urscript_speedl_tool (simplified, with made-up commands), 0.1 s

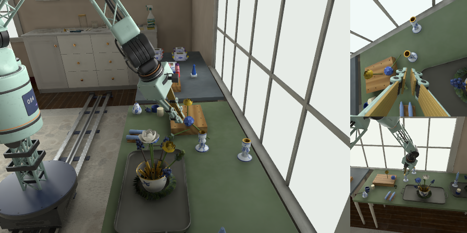R 0 508 931, 36 89 29, -33 41 -85, 13. Base. Camera 689, -1 48 88, 100 3 0

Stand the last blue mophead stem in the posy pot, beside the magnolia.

speedl(in_tool([-0.017, -0.116, 0.157, -0.09, 0.01, 0.71]), a=5)
rq_move(236)
set_base([0.000, 0.000, 0.00])
